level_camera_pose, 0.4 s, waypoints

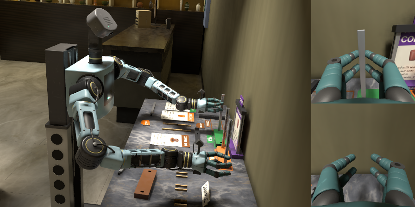R 302 619 1075, 99 3 -12, -12 -1 -99, 33, tips 18 -25 130, 19 25 131, -19 25 131, -19 -25 131. L 399 606 1708, 100 -2 -9, -9 4 -99, 6, tips 19 9 130, 19 -14 130, -19 -12 130, -19 10 130. Base. Camera 782, 2 34 94, 100 -5 0
R576655519599503488488499401033t500500500i500500500m500500500r500500500 L600652677600498491491504401006t500500500i500500500m500500500r500500500 B500500500

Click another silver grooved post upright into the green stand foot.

Ri500501500r500500499 L600654677600500490490504401000t499468476i500546460m500546459r500455459
